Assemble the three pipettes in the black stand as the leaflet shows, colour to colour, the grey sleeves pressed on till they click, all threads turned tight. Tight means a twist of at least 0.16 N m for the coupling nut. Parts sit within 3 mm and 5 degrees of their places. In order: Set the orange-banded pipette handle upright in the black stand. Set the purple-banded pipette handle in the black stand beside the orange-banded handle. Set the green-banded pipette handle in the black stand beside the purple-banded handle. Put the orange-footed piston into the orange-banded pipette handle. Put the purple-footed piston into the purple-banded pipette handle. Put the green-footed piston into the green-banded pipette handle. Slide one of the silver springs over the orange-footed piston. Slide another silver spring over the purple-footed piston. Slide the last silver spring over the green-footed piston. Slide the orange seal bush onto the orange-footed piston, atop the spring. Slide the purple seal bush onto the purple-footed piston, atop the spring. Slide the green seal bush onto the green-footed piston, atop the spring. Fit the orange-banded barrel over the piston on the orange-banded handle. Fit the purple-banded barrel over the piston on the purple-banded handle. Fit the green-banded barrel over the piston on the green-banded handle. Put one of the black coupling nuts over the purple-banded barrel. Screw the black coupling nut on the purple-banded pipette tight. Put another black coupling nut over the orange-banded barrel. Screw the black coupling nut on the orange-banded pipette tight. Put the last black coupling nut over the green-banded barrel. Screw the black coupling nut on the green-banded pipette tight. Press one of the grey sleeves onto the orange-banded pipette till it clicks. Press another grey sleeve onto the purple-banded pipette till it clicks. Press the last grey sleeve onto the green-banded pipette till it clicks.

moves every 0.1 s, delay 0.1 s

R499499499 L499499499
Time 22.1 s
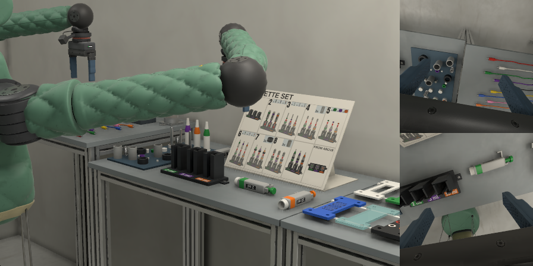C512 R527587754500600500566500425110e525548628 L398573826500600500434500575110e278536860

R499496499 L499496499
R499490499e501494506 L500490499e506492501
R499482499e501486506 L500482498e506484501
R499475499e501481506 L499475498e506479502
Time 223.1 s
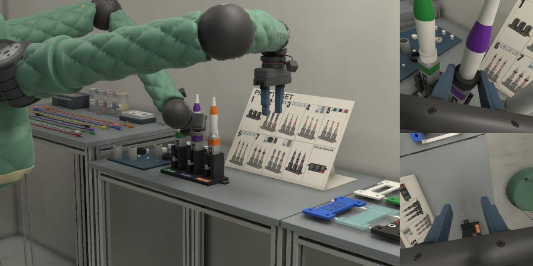C512 R553582708500600500430500429046e513517588 L499607783533537587593500464037e416512815

L501499499500547500500e460475532
L501499498500548500500
L500499497500546500500
L498499498501536501500e458506537
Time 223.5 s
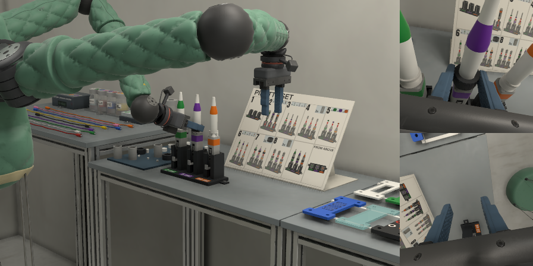C512 R552582709500600500430500429046e513517588 L500607783580537547551499414036e398500829

L498499498501526501510e465518534
L499499499500513500508
hold
hold
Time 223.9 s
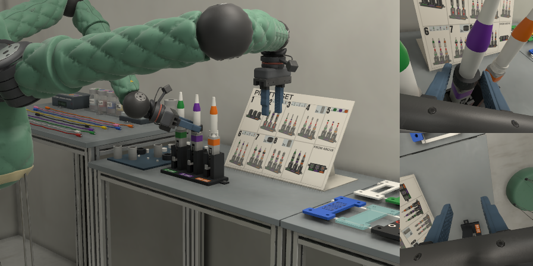C512 R553582709500600500430500429046e513517587 L500607782592537514515500401044e383504842

L499498500501499500500e503507501
L498498501500493500500e507515501
L498499502500484500500e516521497
L499499502500471500500
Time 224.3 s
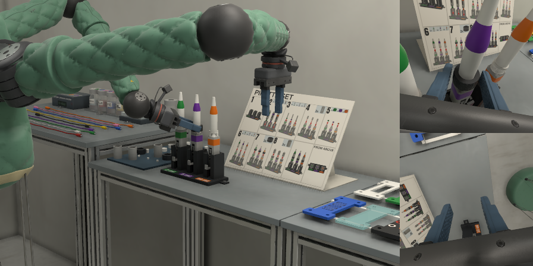C512 R553582708500600500430500429046e513517588 L500607782591537520521500402044e384507842

L498499502500460500500
L498498501500454500500
L496499501500451500500e556530458
L495498502501452499500e551528457
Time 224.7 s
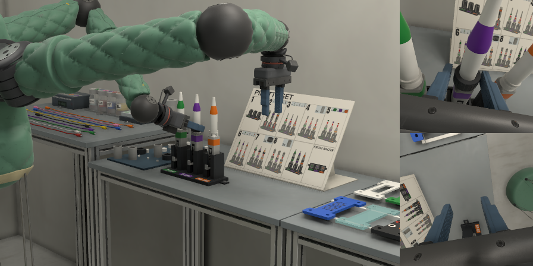C512 R553582708500600500430500429046e513517588 L500607783571538559564500423044e399513833

L494498501501454499500e546521455
L494498500500464500500e534510462
L495497500500476500487e524501469
L497497500500487500500e515501480
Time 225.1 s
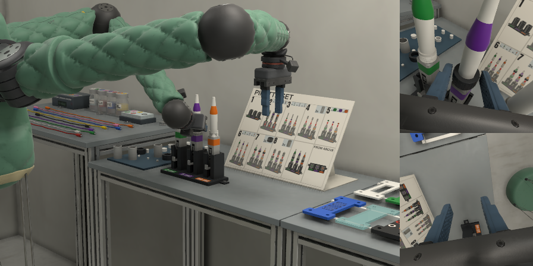C512 R553582709500600500430500429046e513517588 L499608783523538590597500475044e417520817

L498498500
hold
L499498501500501499500
L499498500500508500494
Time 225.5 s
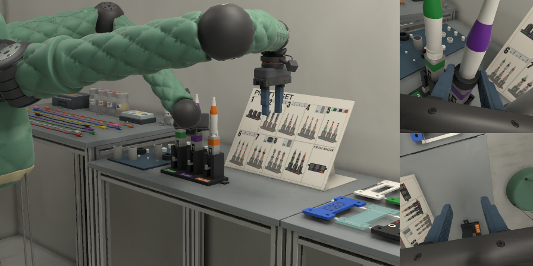C512 R553582708500600500430500429046e513517588 L499607783513538592599500486037e419519813

L500498500500516500500
L501498500500529499500
L501498500500540499500e474472521
L501498500500546499500
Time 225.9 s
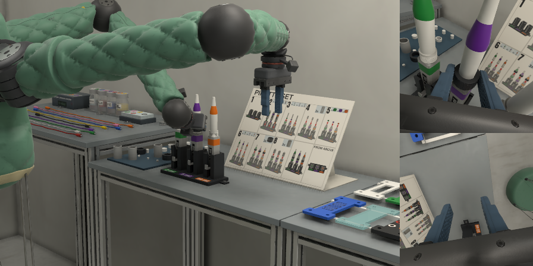C512 R553582708500600500430500429046e513517588 L499607783533538587593500464037e415514816

L501498499500547500500
L501499498500548500500e455481535
L500499497501546500500
L499499497501536500500e458507538
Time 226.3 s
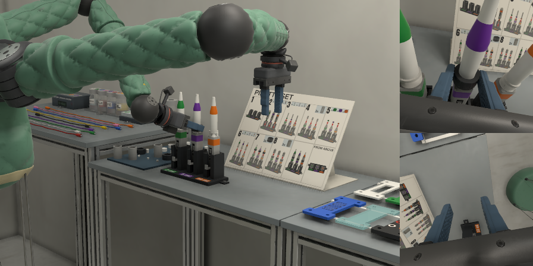C512 R552582709500600500430500429046e513517588 L500607783580537547551499414037e398501830

L498499498501524500510e466521535
L499498499500513500507
hold
hold
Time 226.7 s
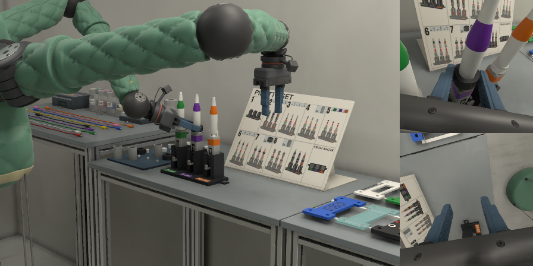C512 R553582708500600500430500429046e513517588 L500607782592537514515500401037e383505842

L499499500500499500500e503507501
L498499501500493500500e507516501
L498499502500484500500e516522497
L499499502500471500500
